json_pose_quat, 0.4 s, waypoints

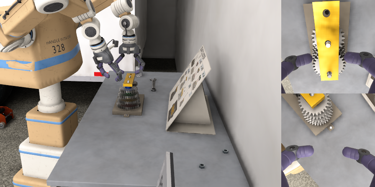R 344 -84 182, 21 34 -92, 84 -54 0, 43, tips 0 -30 130, 0 30 131. L 362 95 151, 1 -1 -100, 99 17 1, 48, tips 0 33 130, 0 -32 131. Base. Camera 717 -1165 562, -22 91 -36, 97 23 1
{"right": {"position": [0.344, -0.084, 0.182], "rotation": [0.100, -0.858, -0.471, -0.179], "gripper": 0.043, "thumb": [0.000, -0.030, 0.130], "index": [0.000, 0.030, 0.131]}, "left": {"position": [0.362, 0.095, 0.151], "rotation": [0.005, 0.645, 0.764, 0.000], "gripper": 0.048, "thumb": [0.000, 0.033, 0.130], "index": [0.000, -0.032, 0.131]}, "base": [0.000, 0.000, 0.000]}

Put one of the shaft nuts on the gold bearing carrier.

{"right": {"rotation": [0.099, -0.858, -0.471, -0.179], "gripper": 0.044}, "left": {"position": [0.362, 0.095, 0.180], "rotation": [0.004, 0.645, 0.764, 0.000]}, "base": [0.000, 0.000, -0.001]}
